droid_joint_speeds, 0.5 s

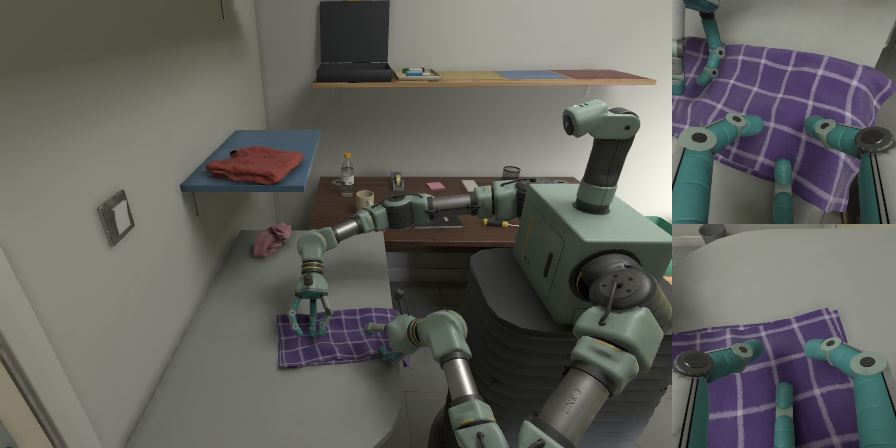R joints 78 14 -88 47 -69 72 -155, 638 29 821, -3 77 -64, 87 -30 -40, 47, tips 0 -30 147, 26 15 147, -29 17 147. L joints 51 41 -67 133 -164 75 -60, 460 35 820, 50 -58 -65, -62 -76 20, 47, tips 0 30 146, 26 -15 146, -29 -18 147. Torso joints 265. Base. Camera 522 768 1543, 5 -88 -48, -100 -5 -2

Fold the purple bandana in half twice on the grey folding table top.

[0.05, 0.00, -0.01, 0.23, -0.08, -0.32, 0.44, 0.69, 0.000, 0.000, 0.000, 0.000, 0.000, 0.000, 0.009, -0.007, -0.003, 0.15, 0.08, 0.05, -0.11, 0.34, -0.06, -0.18, 0.68, 0.000, 0.000, 0.000, 0.000, 0.000, 0.000, 0.009, 0.009, -0.002, 0.000, 0.000, 0.000, 0.000]
